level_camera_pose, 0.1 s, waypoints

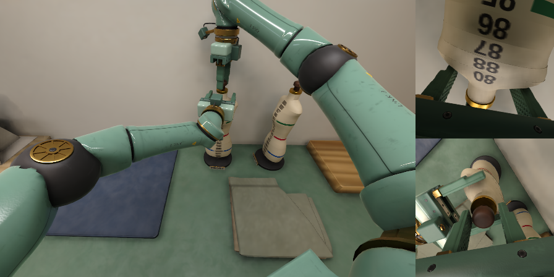R 51 205 515, -1 100 -1, 44 1 90, 39. L 52 254 522, 26 -2 97, -97 0 26, 74. Base. Camera 584, 0 66 75, 100 0 0
R513551379499600499544501590039 L513564380526498597403500526074 B500500500

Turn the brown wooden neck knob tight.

R513552380499600499547501588020 L513567381526500596404499526072
